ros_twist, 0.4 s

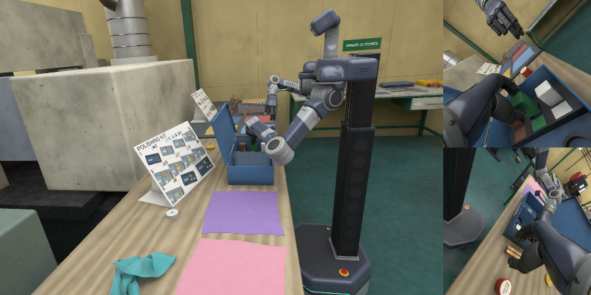R 287 -290 192, 9 -1 -100, 2 100 0, 37, tips 15 20 124, 24 73 125, 6 73 125, -10 40 66, -21 39 59. L 403 -120 98, 14 -36 -92, 3 93 -36, 26, tips 15 -25 124, 24 -66 125, 6 -66 125, -11 -43 56, -22 -42 51. Base. Camera 332 1308 603, 17 -92 -35, -98 -16 -8

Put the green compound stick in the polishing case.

right_twist: {linear: {x: 0.000, y: 0.000, z: 0.000}, angular: {x: 0.00, y: 0.00, z: 0.00}}
right_gripper: {position: 0.037}
right_thumb: {thumb_x: 0.000, thumb_y: 0.000, thumb_z: 0.000}
right_index: {index_x: 0.000, index_y: 0.000, index_z: 0.000}
right_middle: {middle_x: 0.000, middle_y: 0.000, middle_z: 0.000}
right_ring: {ring_x: 0.000, ring_y: 0.000, ring_z: 0.000}
right_little: {little_x: 0.000, little_y: 0.000, little_z: 0.000}
left_twist: {linear: {x: -0.003, y: 0.002, z: -0.010}, angular: {x: 0.00, y: 0.00, z: 0.00}}
left_gripper: {position: 0.011}
left_thumb: {thumb_x: 0.000, thumb_y: 0.000, thumb_z: 0.000}
left_index: {index_x: 0.000, index_y: 0.000, index_z: 0.000}
left_middle: {middle_x: 0.000, middle_y: 0.000, middle_z: 0.000}
left_ring: {ring_x: 0.000, ring_y: 0.000, ring_z: 0.000}
left_little: {little_x: 0.000, little_y: 0.000, little_z: 0.000}
cmd_vel: {linear: {x: 0.000, y: 0.000}, angular: {z: 0.000}}
